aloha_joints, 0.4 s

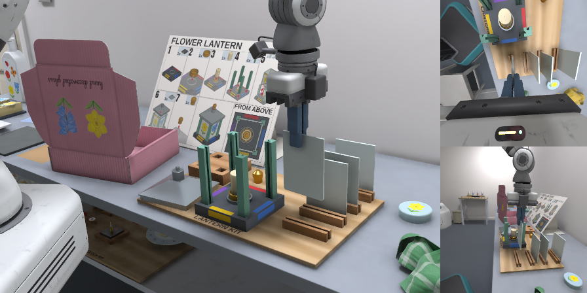R joints 54 33 107 0 40 -109, 369 -417 183, 0 0 -100, 82 -57 0, 3. Torso joints 518. Base. Camera -460 -426 488, 92 16 -35, 15 -99 -6
[0.934, 0.582, 1.862, 0.005, 0.693, -1.907, 0.02, 0.518, 0.000, 0.000, 0.000]

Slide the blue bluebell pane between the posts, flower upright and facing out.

[0.871, 0.422, 1.920, 0.006, 0.799, -1.128, 0.00, 0.518, 0.000, 0.000, 0.000]
